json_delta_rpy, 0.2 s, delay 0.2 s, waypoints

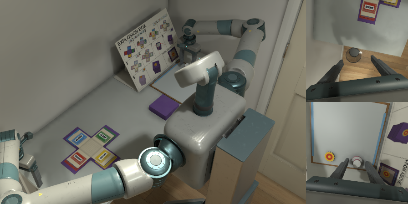R 519 -595 41, 0 0 -100, 100 1 0, 66. L 555 466 120, 0 0 -100, -94 -35 0, 110. Base. Camera -356 746 1431, 44 -52 -73, -77 -64 0

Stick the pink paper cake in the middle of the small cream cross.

{"right": {"position": {"x": 1.3, "y": 0.7, "z": -18.2}, "rotation": {"roll": -0.1, "pitch": -0.3, "yaw": -0.5}, "grip": 0.28}, "left": {"position": {"x": 0.4, "y": 0.6, "z": 0.0}}, "base": {"forward": 0.1, "left": 0.1, "turn_left": 0.0}}
